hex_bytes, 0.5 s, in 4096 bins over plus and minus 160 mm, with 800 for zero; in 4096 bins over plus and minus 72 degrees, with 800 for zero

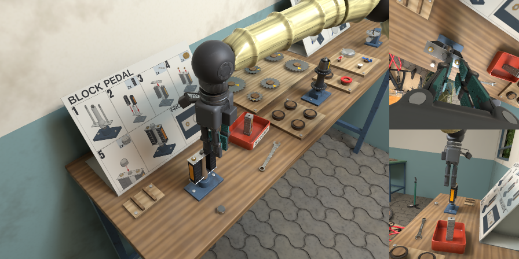R 21 519 524, 1 100 0, 58 -1 82, 17. Camera 667, -4 66 75, 100 6 0

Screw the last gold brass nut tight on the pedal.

8608BC7E9802806207DA4
